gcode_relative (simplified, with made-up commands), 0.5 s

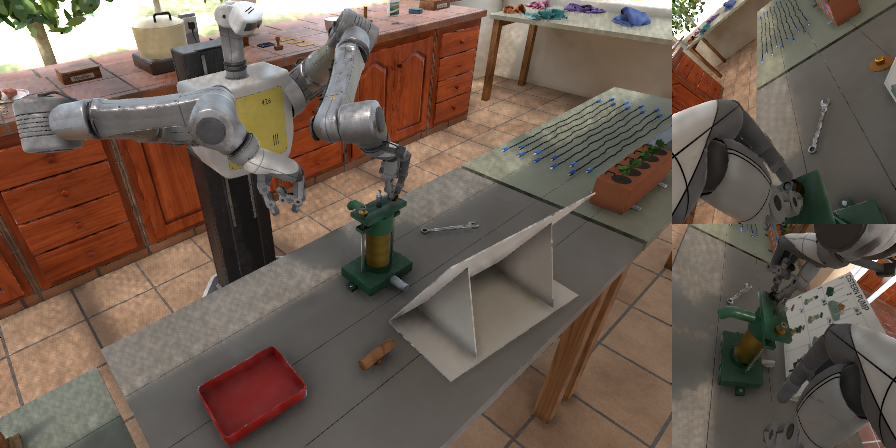R 595 -227 264, -1 0 -100, 51 86 0, 12, tips 15 31 135, 17 71 136, 7 47 80, -11 43 71. L 659 35 223, 0 0 -100, 20 -98 0, 3, tips 16 -38 134, 17 -66 136, 7 -48 68, -11 -46 60. Base. Camera 1269 -652 765, -63 53 -57, 65 76 -3

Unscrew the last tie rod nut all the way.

T1 G91 G1 X-0.2 Y-0.1 Z0.1 A0.0 B0.0 C0.0 S11.8
T2 G91 G1 X0.8 Y1.0 Z0.8 A-0.1 B-0.2 C-52.5 S8.5
T2 M100 (thumb) -0.2 4.1 0.1
T2 M100 (index) -0.2 -4.6 -0.7
